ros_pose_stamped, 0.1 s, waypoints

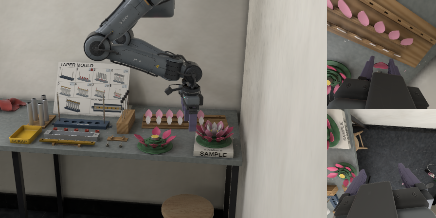R 140 -249 242, 0 0 -100, 0 -100 0, 94. L 224 248 121, 4 10 -99, 99 12 5, 41. Base. Camera -158 -1797 898, 11 93 -36, 99 -12 1
right_pose: {position: {x: 0.1395, y: -0.2495, z: 0.2421}, orientation: {x: -1.000, y: 0.000, z: 0.000, w: 0.000}}
right_gripper: {position: 0.0940}
left_pose: {position: {x: 0.2240, y: 0.2478, z: 0.1208}, orientation: {x: -0.661, y: -0.749, z: -0.049, w: 0.018}}
left_gripper: {position: 0.0411}
base: {forward: 0.0000, left: 0.0000, turn_left: 0.000}

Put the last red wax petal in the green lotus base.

right_pose: {position: {x: 0.1403, y: -0.2494, z: 0.2420}, orientation: {x: -1.000, y: 0.000, z: 0.000, w: 0.000}}
left_pose: {position: {x: 0.1361, y: 0.1967, z: 0.1209}, orientation: {x: -0.568, y: -0.819, z: -0.076, w: 0.035}}
left_gripper: {position: 0.0371}
base: {forward: 0.0009, left: 0.0002, turn_left: 0.000}
